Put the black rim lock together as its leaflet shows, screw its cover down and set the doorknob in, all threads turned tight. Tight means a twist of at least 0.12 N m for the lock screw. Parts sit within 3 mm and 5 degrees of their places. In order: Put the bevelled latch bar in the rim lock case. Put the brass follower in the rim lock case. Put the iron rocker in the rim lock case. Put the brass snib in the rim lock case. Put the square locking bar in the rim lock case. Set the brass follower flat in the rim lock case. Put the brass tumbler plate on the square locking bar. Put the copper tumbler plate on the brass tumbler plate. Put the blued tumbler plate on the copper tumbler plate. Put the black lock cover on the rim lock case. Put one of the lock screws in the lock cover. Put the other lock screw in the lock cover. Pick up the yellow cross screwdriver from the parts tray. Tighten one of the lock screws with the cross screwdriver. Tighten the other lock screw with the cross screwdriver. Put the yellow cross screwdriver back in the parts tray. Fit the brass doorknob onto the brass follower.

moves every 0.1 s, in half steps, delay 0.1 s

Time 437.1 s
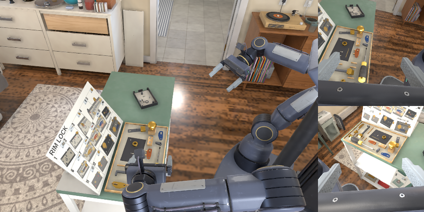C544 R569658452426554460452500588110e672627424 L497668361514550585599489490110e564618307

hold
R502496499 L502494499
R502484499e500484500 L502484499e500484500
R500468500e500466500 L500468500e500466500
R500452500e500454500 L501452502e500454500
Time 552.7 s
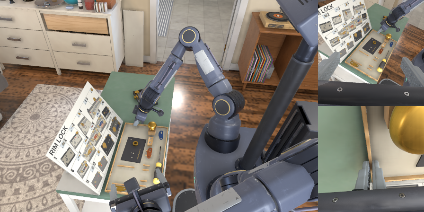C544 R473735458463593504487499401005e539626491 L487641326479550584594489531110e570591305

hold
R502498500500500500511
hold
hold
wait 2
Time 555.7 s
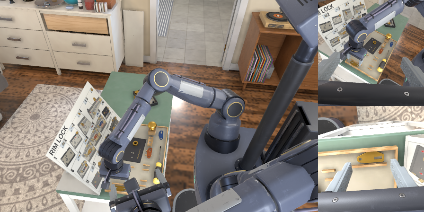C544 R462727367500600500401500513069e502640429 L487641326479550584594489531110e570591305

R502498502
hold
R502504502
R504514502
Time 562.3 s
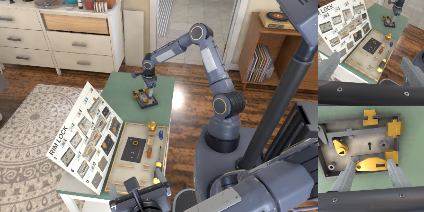C544 R490730519496600508461491591058e552624496 L487641327479550584594489531110e570591305

hold
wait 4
R500496498
R500496496
hold
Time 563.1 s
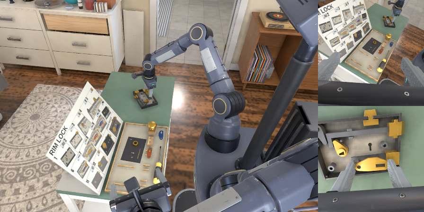C544 R490730519496600508461491591058e552624497 L487641327479550584594489531110e570591305

hold
hold
R502500500
R502502498
R502504498
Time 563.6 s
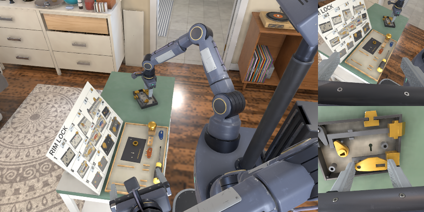C544 R489730518496600508461491591058e551624496 L487641327479550584594489531110e570591305

R502504498
R502504498
R502504500
R502506500
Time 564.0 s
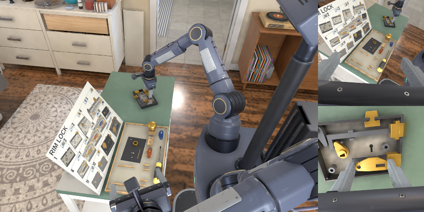C544 R489732518496600508461491591058e551624497 L487641327479550584594489531110e570591305

R502506500
R502506498
R502504498
hold
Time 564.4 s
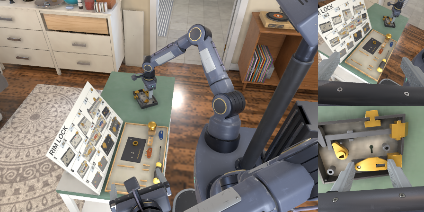C544 R489733518496600509461491591058e550625497 L487641327479550584594489531110e570591305

R502500498
hold
hold
R502498498500500500511
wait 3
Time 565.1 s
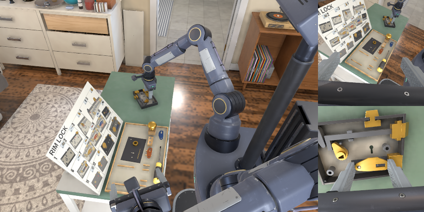C544 R489734518496600509461490591058e550625497 L487641327479550584594489531110e570591305

hold
hold
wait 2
R502480500
R501462494
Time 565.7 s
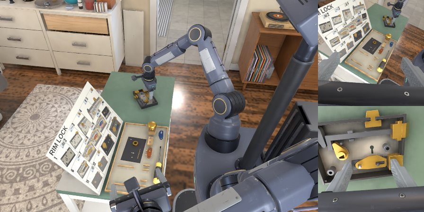C544 R489733518496600509461491591069e550625497 L487641327479550584594489531110e570591305

R503446470500492500500
R505444437500484498500
R505448403500474496500e515456470
R505460383498468496464e511462471
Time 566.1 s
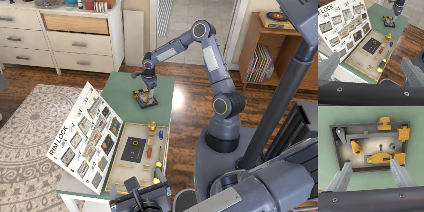C544 R490723510496600508454491588069e553619493 L487641327479550584594489531110e570591305

R505468369498464496500e505466469
R507476368498464496500e496472468
R507482366497464494500e489480471
R507486366498464496500e483486474
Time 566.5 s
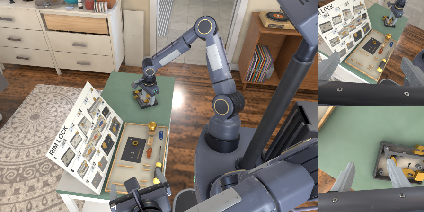C544 R491717483497600506433493574050e554611486 L487641327479550584594489531110e570591305

R507490366496464496500e475492477
R507494368496464496500e467498478
R507498366496464496500e457504477
R507500366496464498500e449508476
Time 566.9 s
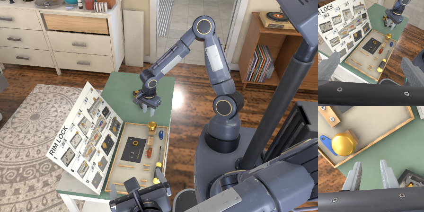C544 R491715456498600504416496554033e550609481 L487641327479550584594489531110e570591305

R507502366496464498500e440512470
R507508364498462498500e431520463
R505516369498464498500e425526456
R506524373496466498500e422532450
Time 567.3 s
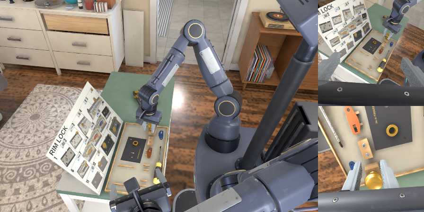C544 R492717428499600502405498531033e538611475 L487641326479550584594489531110e570591305

R505536405496474498500
R504546443498484498500
R503540475
R503528492498498500500
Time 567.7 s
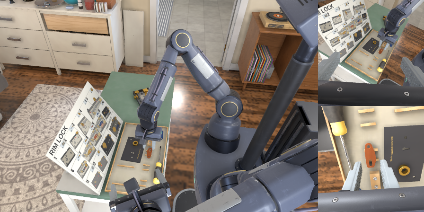C544 R493725411501600501401500515033e524618466 L487641326479550584594489531110e570591305

R502514502
hold
hold
hold
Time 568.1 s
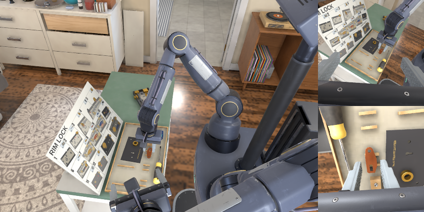C544 R493727410500600500401500515033e521620465 L487641326479550584594489531110e570591305

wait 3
R502500502
hold
hold
R502498502
R502500502
R503506506
R503512510500498500500
R503514510
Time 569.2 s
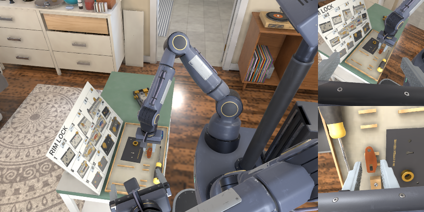C544 R493728411500600500401500514033e521620465 L487641326479550584594489531110e570591305

R503512506
R502512502
R502512500
R502514500
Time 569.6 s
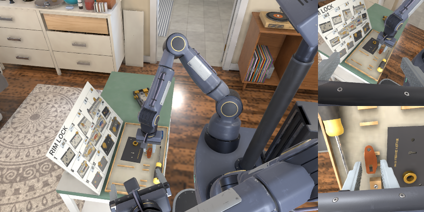C544 R493731412500600500401500514033e520621465 L487641326479550584594489531110e570591305

R502514500
R502512500e490512501
R500508500
hold
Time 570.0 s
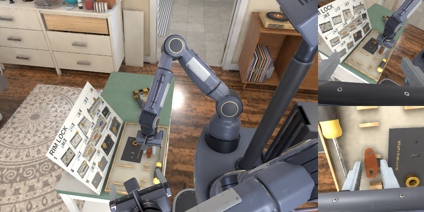C544 R493734412500600500401500514033e518623465 L487641326479550584594489531110e570591305

hold
R504500502500500502467
hold
R502500502500500500500
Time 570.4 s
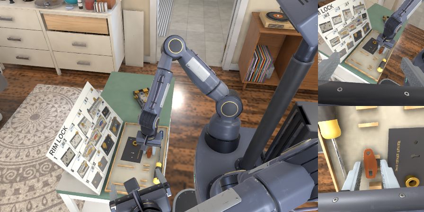C544 R493734412500600500401500514033e518623465 L487641326479550584594489531110e570591305

hold
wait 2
R502498500
R502492500
R502486500
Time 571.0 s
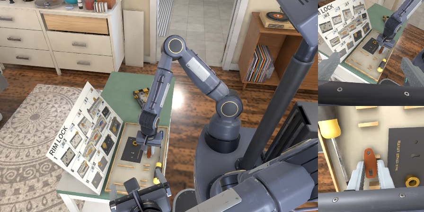C544 R493734412500600500401500514022e518623465 L487641326479550584594489531110e570591305

R502488502
R502494502
hold
hold
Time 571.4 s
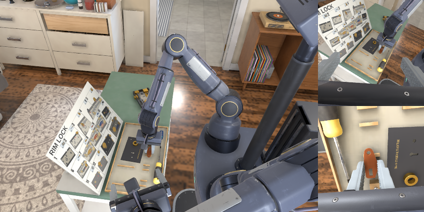C544 R493733412500600500401500514022e519622465 L487641326479550584594489531110e570591305

R502484500
R502468502
R501444506500498500500
R500430518500496500500e545468525
R499432559500492500500e564470547
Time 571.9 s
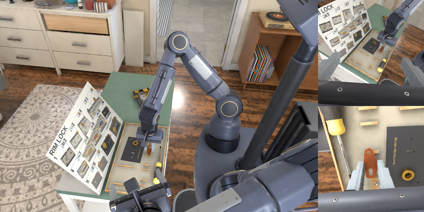C544 R493727412500600500401500513022e523619466 L487641326479550584594489531110e570591305

R498450603500486500500e578476564
R497468631500482500500e582482567
R497482635500482500500e575490556
R495490637500480500500e568496551
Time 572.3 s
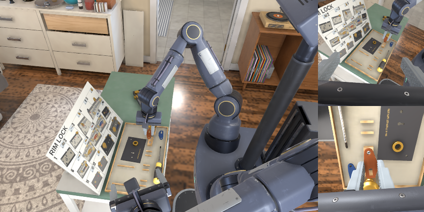C544 R492716430499600500400499504022e537613477 L487641326479550584594489531110e570591305

R495494637500480500500e561502543
R495500635502480500500e551508539
R495504635502480500500e542514536
R495506637502480500500e536518534
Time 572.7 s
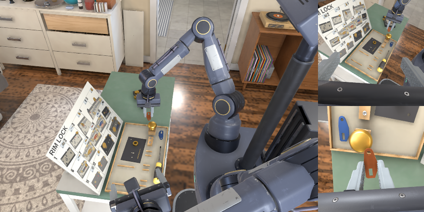C544 R491715458500600499400500491022e551613487 L487641327479550584594489531110e570591305

R497508633500480500500e528524535
R495514635500480500500e522530536
R495518635502480500500e514538539
R495524631502480500500e508546537
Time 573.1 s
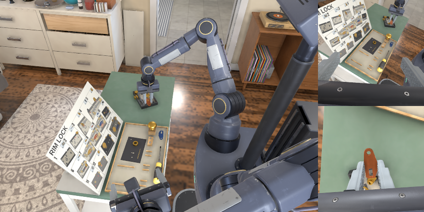C544 R490717486500600499403500477022e557618494 L487641327479550584594489531110e570591305

R496528627502482502500e502552538
R496536607500484502500
R498538587502488500500
R498538553502492500500
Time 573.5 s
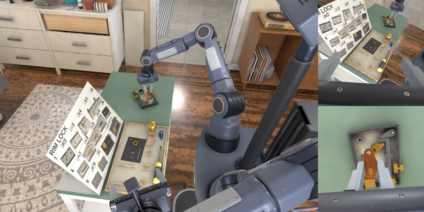C544 R489724514500600499407500464022e558631503 L487641327479550584594489531110e570591305

R499532526
R501524508500498502500
R502516500
R502506498
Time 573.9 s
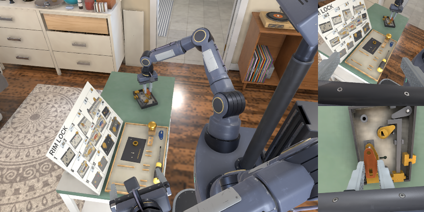C544 R489730519500600500408500461022e557634505 L487641327479550584594489531110e570591305

R500502498
hold
hold
hold
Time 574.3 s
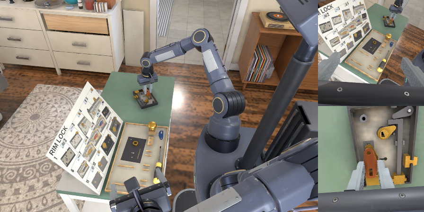C544 R489731519500600500408500461022e556635505 L487641327479550584594489531110e570591305

hold
R502496498
hold
R502498496
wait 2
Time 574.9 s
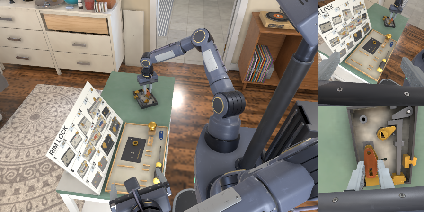C544 R489731519500600500408499461022e556635505 L487641327479550584594489531110e570591305

R502498500
hold
R502500500
R502502500
R502504500
R502504500
R502506498
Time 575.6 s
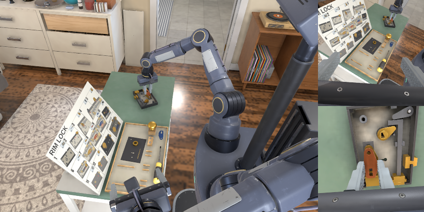C544 R489732519500600500408500461022e556635505 L487641327479550584594489531110e570591305

R502506498
R502508498
R502508500
R502506500
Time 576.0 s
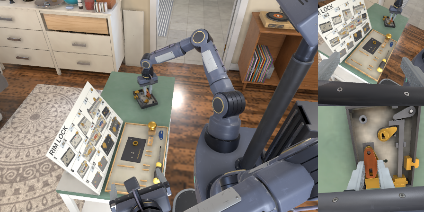C544 R489733519500600500408500461022e556636505 L487641327479550584594489531110e570591305

R502504500
R502504500
hold
R502500498
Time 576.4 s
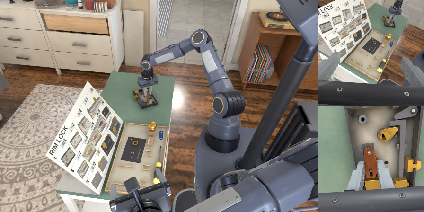C544 R489735519500600499408499461022e555637506 L487641327479550584594489531110e570591305

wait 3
R502498500500500500510
R502498500500500500503
hold
hold
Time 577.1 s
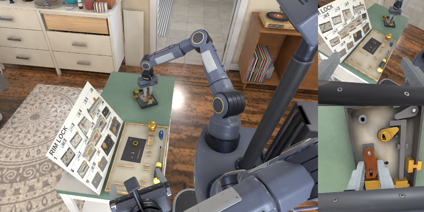C544 R489735519499600500408499461026e555637505 L487641327479550584594489531110e570591305

hold
R500498498
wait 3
R500496498
R500492498
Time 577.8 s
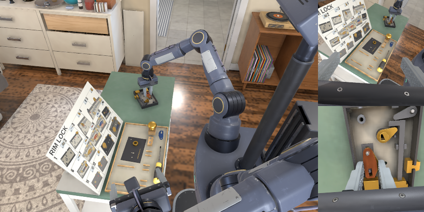C544 R489735519500600500408500461025e555637506 L487641327479550584594489531110e570591305

R500488498
R500486498
hold
hold
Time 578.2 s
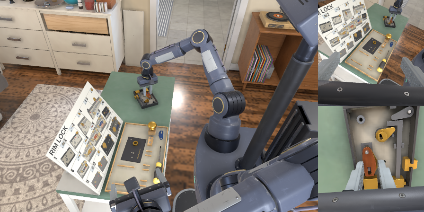C544 R488733519500600500408500461025e555636505 L487641327479550584594489531110e570591305

hold
R502498500
R502494500e502504504
R502480498e506494499
R504460496e509480493
R506434481500504500500e516458482
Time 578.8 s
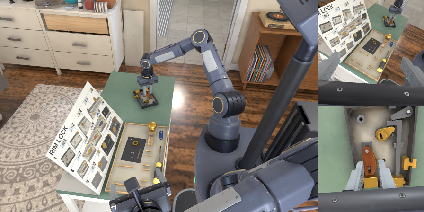C544 R489732519500600500408500461025e556636505 L487641327479550584594489531110e570591305

R510414463500506500504e521442473
R517406434500510500500e526428463
R522406409500514500500e531420452
R528418390500516498500e530424446
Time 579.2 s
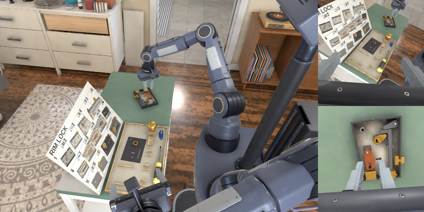C544 R490716512499600500406499465025e561624500 L487641327479550584594489531110e570591305

R529432382500518498500e528432445
R530442374500520500500e526436443
R530452372500520500500e522444445
R533460367498520500500
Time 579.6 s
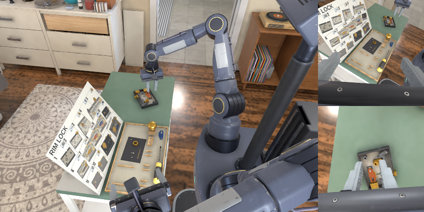C544 R496701485499600501402500479029e568606486 L487641327479550584594489531110e570591305

R533468363498520500500
R533480363498522500500
R533492365498522498500
R532516370498520498500e471500491
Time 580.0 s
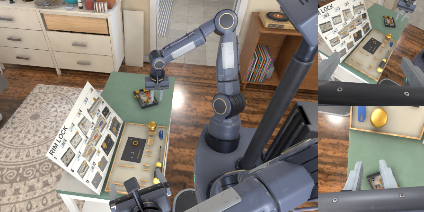C544 R502695461499600501400499492029e570600477 L487641327479550584594489531110e570591305

R529542382498518500500e446516506
R520584423498512500500e420534521
R510614463498506500500e404548527
R503612490e412552524
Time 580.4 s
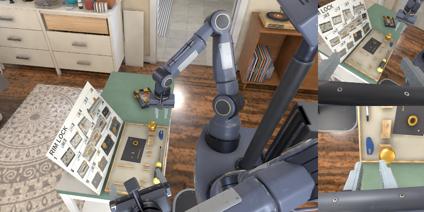C544 R507704438500600501400500504029e560602478 L487641326479550584594489531110e570591305

R502586498e433544516
R502556500e459530509
R504534500e474520505
R502514500
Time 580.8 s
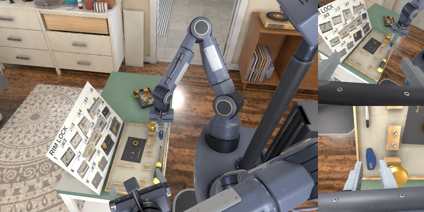C544 R507723437500600500400500505029e544612481 L487641327479550584594489531110e570591305

hold
hold
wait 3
R500500504
hold
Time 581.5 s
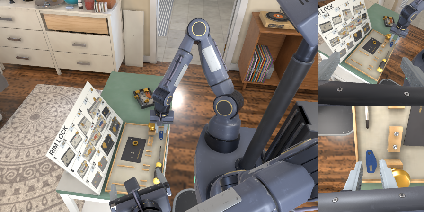C544 R507724437500600500400500505029e544613482 L487641326479550584594489531110e570591305

hold
hold
R502506504500500500471
R505516508
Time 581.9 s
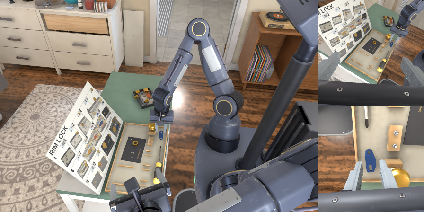C544 R507725437500600500400500505029e544613482 L487641326479550584594489531110e570591305

R505524511
R506526513
R503528512
R503528510
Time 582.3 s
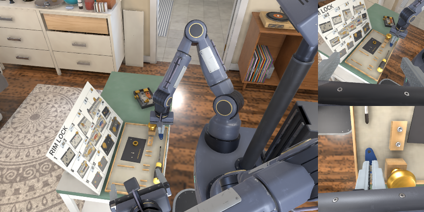C544 R508730440500600500400500505000e541615483 L487641327479550584594489531110e570591305

R502524504
R502518502
R502512500
R502510500
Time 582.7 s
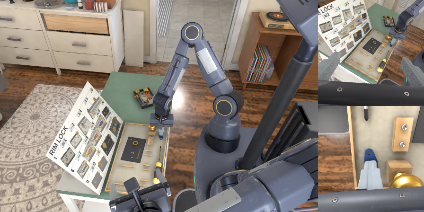C544 R508735441500600500400500505000e539618483 L487641327479550584594489531110e570591305

hold
R502502500
R502502500
hold
R502502496
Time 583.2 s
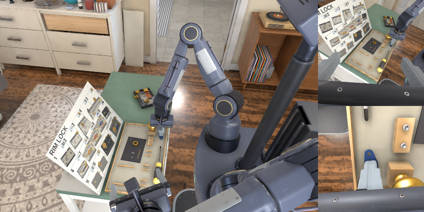C544 R508735440500600500400500505000e538618483 L487641326479550584594489531110e570591305

R499502492
R499502488e490510499
R498502484e488510499
R498502482
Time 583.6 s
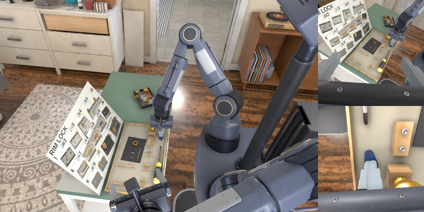C544 R507735439500600500400500505000e537619483 L487641327479550584594489531110e570591305

R498502480
R498502486
R499502490
hold
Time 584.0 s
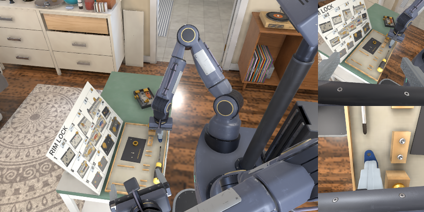C544 R507735436500600500400500505000e534620482 L487641326479550584594489531110e570591305

R502500498
R502492500
R502482500500500500535
R502464502
